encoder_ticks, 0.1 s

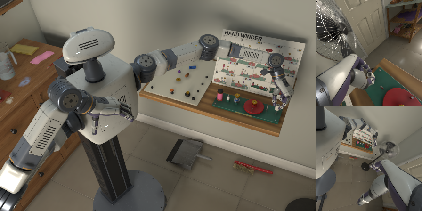R joints -67 130 126 118 -49 88 -172, 299 -118 458, -1 0 -100, 18 98 0, 96, tips 15 -12 123, 21 106 124, 4 106 125, -13 107 122, -28 104 102. L joints 68 78 -82 46 133 -59 -46, 507 666 72, -3 -26 -97, -100 7 1, 6, tips 15 -31 124, 16 -60 125, 6 -45 65, -10 -43 57, -21 -41 52. Torso joints 696. Base. Camera 935 -439 1186, -55 46 -70, 70 71 -9
1290,3523,3482,3394,1495,3054,88,96,15,-12,123,21,106,124,4,106,125,-13,107,122,-28,104,102,2827,2932,1115,2571,3565,1373,1523,6,15,-31,124,16,-60,125,6,-45,65,-10,-43,57,-21,-41,52,696,0,0,2048

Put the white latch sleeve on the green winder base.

1290,3523,3482,3394,1495,3055,88,96,15,-12,123,21,106,124,4,106,125,-13,107,122,-28,104,102,2815,2927,1117,2565,3574,1378,1514,0,16,-38,122,17,-54,123,6,-45,65,-10,-43,56,-21,-42,51,695,0,0,2048
